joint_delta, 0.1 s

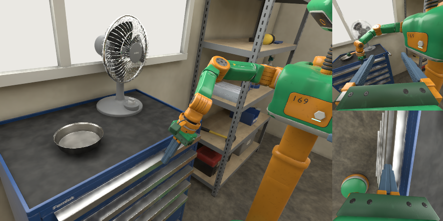R joints 99 36 -121 68 -95 63 34, 503 -286 88, 27 -24 -93, -1 -97 25, 0. L joints 55 56 -43 84 -25 92 -83, 319 100 306, -31 -95 -7, -94 32 -10, 80. Torso joints 842. Camera 929 51 538, -69 -58 -44, -68 73 10

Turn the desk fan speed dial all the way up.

R577532502611463534595540 L499502501502501499500500
